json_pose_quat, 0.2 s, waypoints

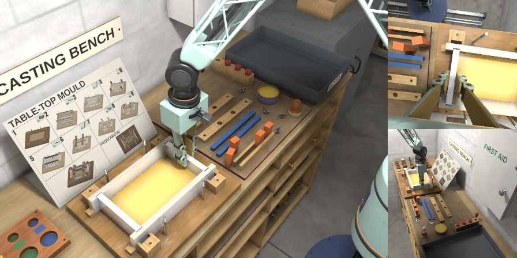R 633 383 85, 0 1 -100, 2 100 1, 20. Camera 85 977 996, 47 -54 -70, -76 -65 0
{"arm": {"position": [0.633, 0.383, 0.085], "rotation": [0.000, 0.011, 1.000, 0.003], "gripper": 0.020}}

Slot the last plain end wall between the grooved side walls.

{"arm": {"rotation": [0.001, 0.010, 1.000, 0.003], "gripper": 0.032}}
